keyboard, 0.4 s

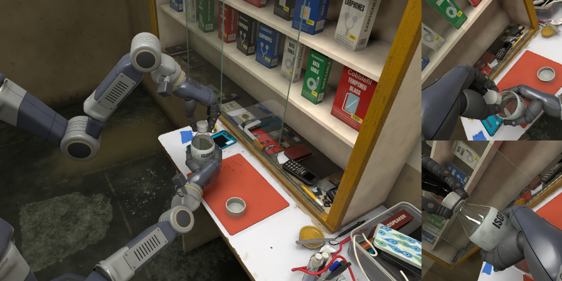R -30 598 697, -28 -7 96, 96 -7 27, 33, tips 17 24 122, 21 75 125, 5 69 122, -12 71 121, -27 78 108. L -23 501 668, 1 100 -1, -98 1 -20, 20, tips 13 -32 126, 23 -67 128, 2 -67 125, -13 -74 122, -27 -76 109. Camera 699, 0 63 77, 100 0 0

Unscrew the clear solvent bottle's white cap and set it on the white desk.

R> x15 L> a4 w1 q16 x15
